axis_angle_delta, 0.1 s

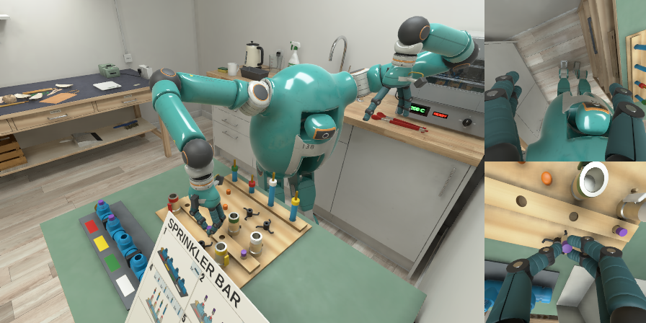R 379 -504 85, 5 4 -100, 74 67 6, 5, tips 0 -12 145, 12 11 146, -12 10 146. L 325 98 330, 0 0 -100, 0 -100 0, 126, tips 0 75 145, 12 -74 147, -12 -74 147. Base. Camera 899 -597 635, -79 29 -53, 34 94 2

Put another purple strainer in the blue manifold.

right position: 1.2 -4.6 1.4; rotation: 0.00 0.00 -1.00 0.5; gripper: 0.0; thumb: 0.0 0.6 -0.2; index: 0.0 -0.4 -0.1; middle: 0.0 -0.5 -0.2
left position: 0.0 -0.1 0.0
base: 0.0 0.0 0.0
